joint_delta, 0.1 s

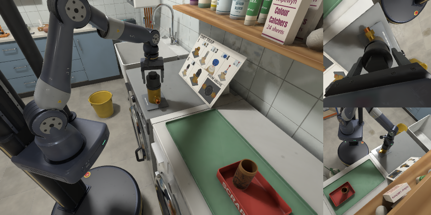R joints -60 38 74 0 69 129, 311 433 989, -1 -1 -100, -94 -35 1, 84. Torso joints 504. Base. Camera 583 -300 1448, -23 73 -64, 96 27 -4

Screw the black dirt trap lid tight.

R500496496500508500526 B500500500
